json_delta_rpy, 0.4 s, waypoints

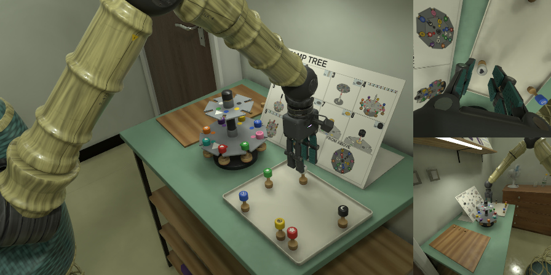R 717 -419 85, 0 0 -100, -100 8 0, 39. Base. Camera -14 -983 779, 51 67 -54, 73 -67 -15

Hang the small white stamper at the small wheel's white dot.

{"arm": {"position": {"x": 0.2, "y": -0.5, "z": -18.2}, "rotation": {"roll": 0.0, "pitch": 0.0, "yaw": -0.2}}, "base": {"forward": 0.0, "left": 0.1, "turn_left": 0.0}}
